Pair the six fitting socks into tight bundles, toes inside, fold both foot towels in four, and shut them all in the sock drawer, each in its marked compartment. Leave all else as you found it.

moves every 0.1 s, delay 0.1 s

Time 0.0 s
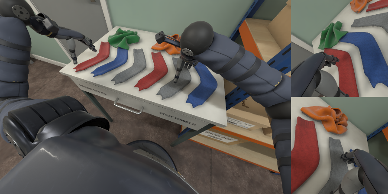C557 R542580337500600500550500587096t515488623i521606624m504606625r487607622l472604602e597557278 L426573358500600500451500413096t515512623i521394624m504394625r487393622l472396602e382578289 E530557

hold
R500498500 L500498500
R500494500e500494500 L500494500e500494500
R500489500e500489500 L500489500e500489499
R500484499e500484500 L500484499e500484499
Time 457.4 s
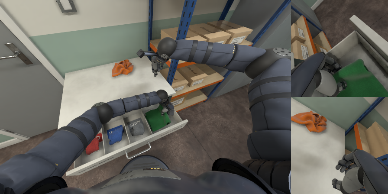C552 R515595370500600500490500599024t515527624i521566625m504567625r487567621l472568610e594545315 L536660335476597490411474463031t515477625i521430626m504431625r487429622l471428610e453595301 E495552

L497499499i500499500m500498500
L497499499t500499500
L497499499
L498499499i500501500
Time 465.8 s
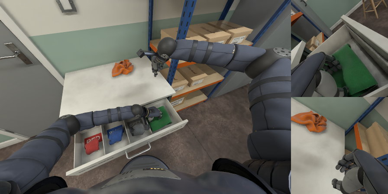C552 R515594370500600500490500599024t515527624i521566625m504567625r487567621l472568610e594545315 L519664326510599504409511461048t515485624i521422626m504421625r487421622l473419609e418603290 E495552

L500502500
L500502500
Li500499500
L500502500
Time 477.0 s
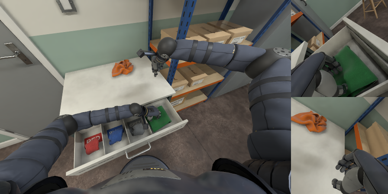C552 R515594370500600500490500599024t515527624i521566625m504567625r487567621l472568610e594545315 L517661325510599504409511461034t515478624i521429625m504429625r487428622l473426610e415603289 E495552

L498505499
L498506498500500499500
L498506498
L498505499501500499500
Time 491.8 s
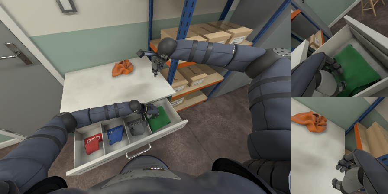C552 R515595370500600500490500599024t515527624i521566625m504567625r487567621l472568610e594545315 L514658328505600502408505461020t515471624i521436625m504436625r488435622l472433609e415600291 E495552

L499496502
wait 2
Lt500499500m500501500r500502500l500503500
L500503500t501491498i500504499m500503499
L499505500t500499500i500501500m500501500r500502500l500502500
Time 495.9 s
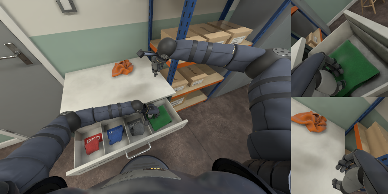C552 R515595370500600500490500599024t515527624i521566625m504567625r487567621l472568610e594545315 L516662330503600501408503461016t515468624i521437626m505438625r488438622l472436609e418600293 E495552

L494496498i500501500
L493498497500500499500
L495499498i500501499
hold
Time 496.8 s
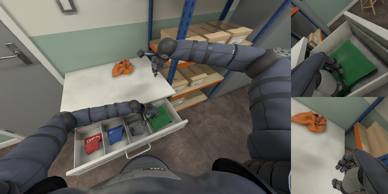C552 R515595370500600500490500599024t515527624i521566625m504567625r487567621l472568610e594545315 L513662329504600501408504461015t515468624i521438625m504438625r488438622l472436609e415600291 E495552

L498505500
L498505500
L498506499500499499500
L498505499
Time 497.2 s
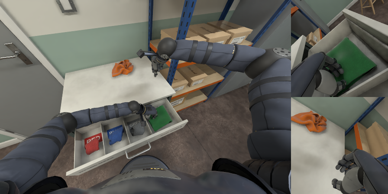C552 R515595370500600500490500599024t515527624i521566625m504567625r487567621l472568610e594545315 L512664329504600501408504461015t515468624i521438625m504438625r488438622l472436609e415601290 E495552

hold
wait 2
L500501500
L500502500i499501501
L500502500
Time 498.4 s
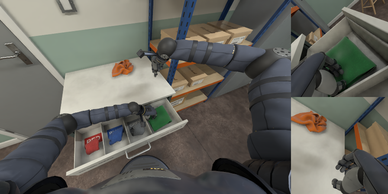C552 R515595370500600500490500599024t515527624i521566625m504567625r487567621l472568610e594545315 L512665329505600501408505461015t515468624i521439626m504438625r488438622l472436609e415601290 E495552

Li501499499r500499500
hold
hold
Li500500501m501499500
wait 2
L499503500
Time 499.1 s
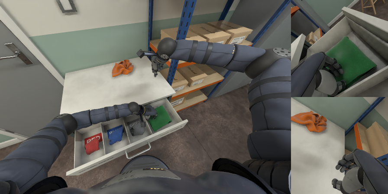C552 R515595370500600500490500599024t515527624i521566625m504567625r487567621l472568610e594545315 L512666329505600502408505461015t515468624i521438625m505438625r488438621l472436609e415601290 E495552

hold
Lm499499501
L500503499
hold
Li499499500
L499503500m500499501
hold
Lt499501500
Lm500499501
Lt500498501i500502501m500502501r500501500l500503500
L500503500t500496500i501504500m500505500r500504500l500505500
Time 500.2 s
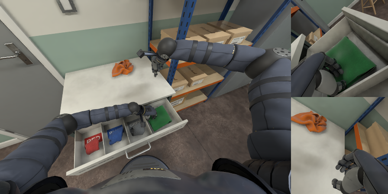C552 R515595370500600500490500599024t515527624i521566625m504567625r487567621l472568610e594545315 L512666329505600502408505461014t515468624i520439626m504439625r488438621l472436609e415602290 E495552

L501503501t500495500i501506500m500505500r500504500l500505500
L502504501500500501500t500494500i500507500m500506500r500504500l500506500
L502503501t500494500i500506500m500505500r500504500l500506500
Lt500493499i500507499m500505500r500504500l500506500
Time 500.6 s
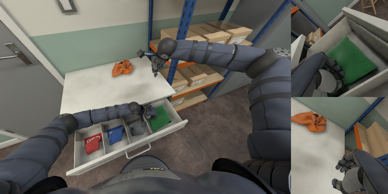C552 R515595370500600500490500599024t515527624i521566625m504567625r487567621l472568610e594545315 L513666329505600502408505461004t515464625i521445626m504445626r488444621l472444609e416602290 E495552

L501504501t500491499i500507498m500506499r500504500l500506500
Lt500496499i500507498m500506499r500504500l500505500
Lt501491497i499503499m500502499r500507500
L500503500t502476491i499509496m501505497
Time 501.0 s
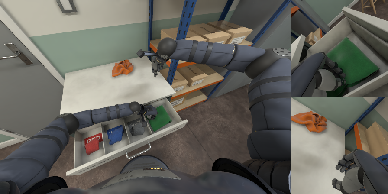C552 R515595370500600500490500599024t515527624i521566625m504567625r487567621l472568610e594545315 L513666330505600502408505461000t515464626i521451625m504449626r487449621l472450610e417602291 E495552

Lt504464484i498515493m501508496
Lt505464480i498518491m501509495
L500503500t506468482
hold
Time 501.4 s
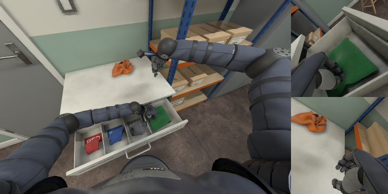C552 R515595370500600500490500599024t515527624i521566625m504567625r487567621l472568610e594545315 L513666330504600502408505461000t513453623i521450625m505450624r488453621l472451609e417602291 E495552

hold
L500499499
L500496499
L501493500
L502491501
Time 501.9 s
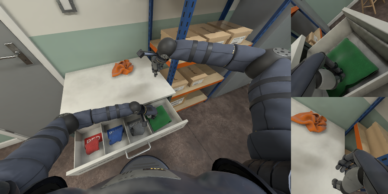C552 R515595370500600500490500599024t515527624i521566625m504567625r487567621l472568610e594545315 L513664329504600502408504461000t513453623i521450625m505450624r488453621l472451609e416601291 E495552

L503490501
L504490501
L505491502
L506492503499500502500
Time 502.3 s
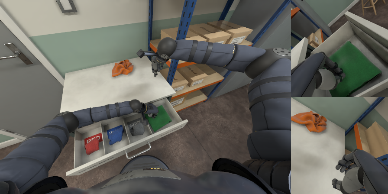C552 R515595370500600500490500599024t515527624i521566625m504567625r487567621l472568610e594545315 L515660330504600502408505461000t513453623i521450625m505450624r488453621l472451609e417600292 E495552

L506493504
L507493504499500502500t506473485i498518491m500508496r500496500l500496500
L507495504499500502500t505476487i498516492m500507497
L506496504t503484492i499511495m500504498
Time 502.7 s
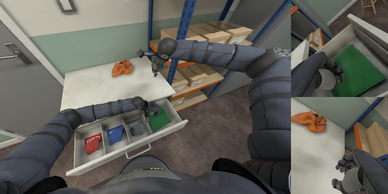C552 R515595370500600500490500599024t515527624i521566625m504567625r487567621l472568610e594545315 L518657332501600500408501461000t513453622i521449625m504450624r488450621l473448609e421598295 E495552

L504497502500500501500t502492496i500507498m500501500
Lt501499498i500503499m499499500
Lt500503500i500501500m499499501
L499501500
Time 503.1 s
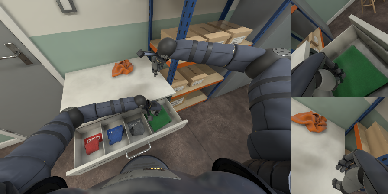C552 R515595370500600500490500599024t515527624i521566625m504567625r487567621l472568610e594545315 L519657332500600500408500461000t513457623i522451625m503449625r488449621l472447610e422598296 E495552

L499500500500501500500i501498501
L499498499500504500500t501507501i501493502m500493501r499492502l499493501
L499496498500507500500t501521501i501479502m499479502r499482502l498483502
L499495498500509500500t501530501i501472501m500476501r500472500l500474500
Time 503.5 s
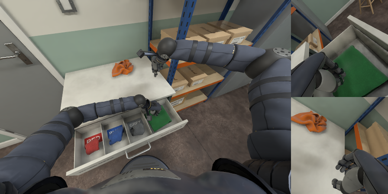C552 R515595370500600500490500599024t515527624i521566625m504567625r487567621l472568610e594545315 L518656332500600500406500466010t514465624i524442628m502440627r487441623l471439611e422596297 E495552

L499494498500510500500t500524500i500476499m501483499r501481499
L499494498500510500500i498487498m502488498l501490499
L499495498500510500500t500504500r500495499l501494499
L499495498500510500500t501501500
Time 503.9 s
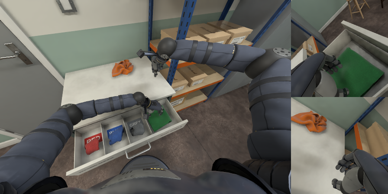C552 R515595370500600500490500599024t515527624i521566625m504567625r487567621l472568610e594545315 L518654331500600500402500481055t514489624i522418626m504419626r488421622l472419610e421594298 E495552

L498495497500511500500m500499500
L498496497500512500500t501499501i499501500
L498496497499513500500
L498496497499513500500t500499500
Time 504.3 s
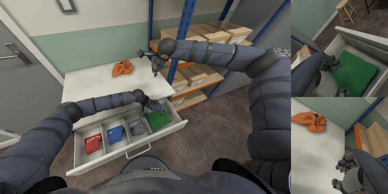C552 R515595370500600500490500599024t515527624i521566625m504567625r487567621l472568610e594545315 L517652330500600500400500499055t515488625i521419626m504418626r487418621l473416609e422592300 E495552

L498497497500514500500
L498499496500515500500
L498500496500515500500
L497500496500515500500i500500499e505497504
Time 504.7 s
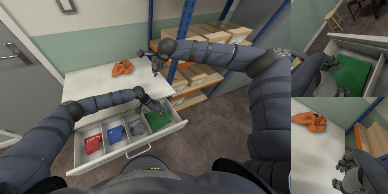C552 R515595370500600500490500599024t515527624i521566625m504567625r487567621l472568610e594545315 L516651328500600500402500521054t515488624i521419626m504418626r487418621l473416609e424591300 E495552

L496500496500515500500e506497504
L496501497500515500500e507499503
L497501496500515500500e509499503
L497501496500516500500
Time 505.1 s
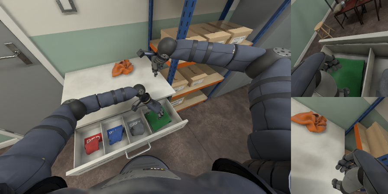C552 R515594370500600500490500599024t515527624i521566625m504567625r487567621l472568610e594545315 L515651326500600500410500543054t515488624i521419625m504418626r487418621l473416609e427590302 E495552

L496501497500516500500
L497501497499515500500
L497501497500514500500
L497501497500514500500
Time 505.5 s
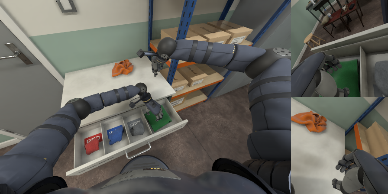C552 R515595370500600500490500599024t515527624i521566625m504567625r487567621l472568610e594545315 L513652325501600500422501563054t515488624i521419625m504418626r487418621l473416609e431590303 E495552

L498502497500514500500
L498502498500513500500
L498503498500511500500
L499505498500509500500
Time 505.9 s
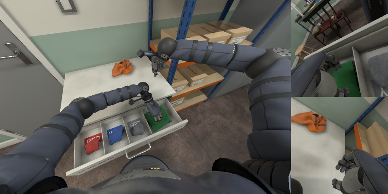C552 R515595370500600500490500599024t515527624i521566625m504567625r487567621l472568610e594545315 L512653324501600500436501577054t515488624i521419625m504418626r487418621l473416609e435590303 E495552

L499506498499508500500
L499505498499507500500
L499505499500505500500
L499506499500505501500
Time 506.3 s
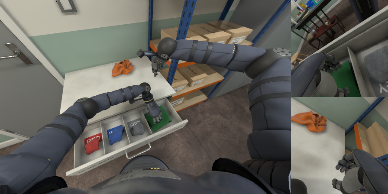C552 R515595370500600500490500599024t515527624i521566625m504567625r487567621l472568610e594545315 L512655323501600499444502583054t515488624i521419625m504418626r487418621l473416609e438591304 E495552

L499506499500505500500
L500505499500505500500
L499505499500505500500
L500506499500505500500
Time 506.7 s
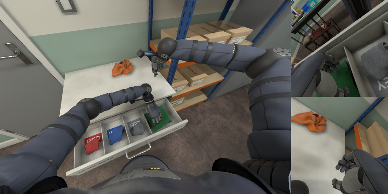C552 R515595370500600500490500599024t515527624i521566625m504567625r487567621l472568610e594545315 L512658323501600499451502587054t515488624i521419625m504418626r487418621l473416609e441591303 E495552

L500506499500505500500
L500505499500504500500
L499503500500502500500
hold
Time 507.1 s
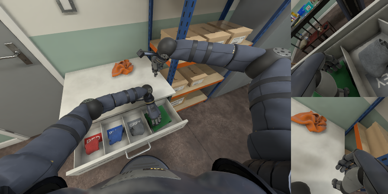C552 R515595370500600500490500599024t515527624i521566625m504567625r487567621l472568610e594545315 L511660323501600498456502590054t515488624i521419625m504418626r487418621l473416609e443592303 E495552

hold
hold
L500502500500500498500
L499505500501500497500
L498506500502500497500
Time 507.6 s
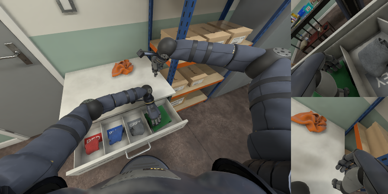C552 R515595370500600500490500599024t515527624i521566625m504567625r487567621l472568610e594545315 L511661323503600499456502590054t515488624i521419625m504418626r487418621l473416609e442593303 E495552

L499505500502500497500e495500500
L499505499501500497500
L499505500501500497500
L499506500501500497500
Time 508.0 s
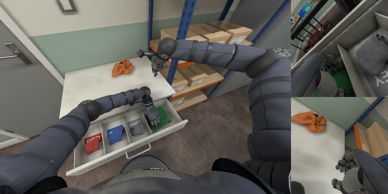C552 R515595370500600500490500599024t515527624i521566625m504567625r487567621l472568610e594545315 L511663323508600501456502590054t515488624i521419625m504418626r487418621l473416609e440594302 E495552

L499505500501500497500
L499503500501500498500
hold
hold
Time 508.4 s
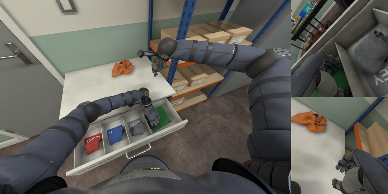C552 R515595370500600500490500599024t515527624i521566625m504567625r487567621l472568610e594545315 L511665323511599502457502590054t515488624i521419625m504418626r487418621l473416609e439595301 E495552

hold
L500501500m500501499
hold
L500502499
hold
L500501500t501500500
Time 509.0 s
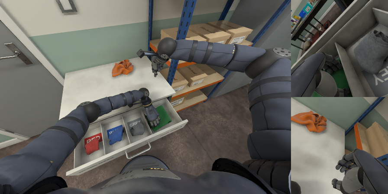C552 R515595370500600500490500599024t515527624i521566625m504567625r487567621l472568610e594545315 L511665323511599503457502590054t514488624i521419625m504419625r487418621l473416609e439595301 E495552

L500501500m501500500
Lm501500501
L500502500
Lm500500501
hold
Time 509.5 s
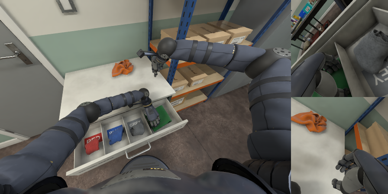C552 R515595370500600500490500599024t515527624i521566625m504567625r487567621l472568610e594545315 L511666323511599503457502590054t515488624i521419625m504419626r487418621l473416609e439595301 E495552

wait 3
L500502500
Lt501500501
Lm499499500r501499501
hold
hold
Lt501500500
hold
Lr499500500
Lt501500499
hold
Lr500500499
L500502500t500495500i500505500m500505500r500505499l500504500
hold
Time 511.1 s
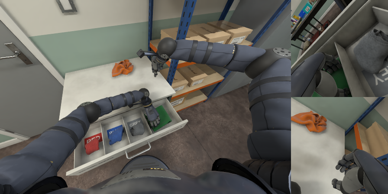C552 R515595370500600500490500599024t515527624i521566625m504567625r487567621l472568610e594545315 L511666323511599503457502590053t515487624i521420625m504419625r487419621l473417609e440595301 E495552

Lm500505500r500505500l500504500
L499502500t500496500i500504500m500505500r500505500l500504500
Lt500496500i500504500m500505500r500505500
Lt500496500i500504500m500505500r500505500l500504500
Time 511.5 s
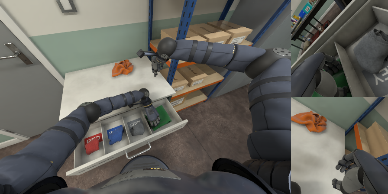C552 R515595370500600500490500599024t515527624i521566625m504567625r487567621l472568610e594545315 L511666323511599503457502590042t514483624i521426625m504426625r487426621l473423609e439595301 E495552

Lt501496500i500504500m500505500r500505500l500504500
Lt501496500i500504500m500505500r500504500
L500503500t501496500i500504500m500505500r500504500l499504500
Lt501495500i500504500m500505500r500504500l499504500
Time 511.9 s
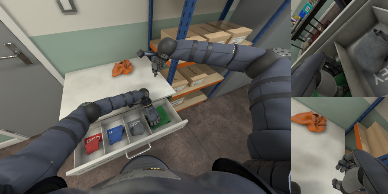C552 R515595370500600500490500599024t515527624i521566625m504567625r487567621l472568610e594545315 L511666323511599503457502590033t515480624i521431625m504432625r487431621l473427609e440595301 E495552

L499502500i500503500m500505500r500504500l500504500
Lt500495500i500504500m500505500r500504500l500505500
L499502500t500495500m500505500r500504500l500505500
Lt501495500i500503501m500505500r500504500l500506500
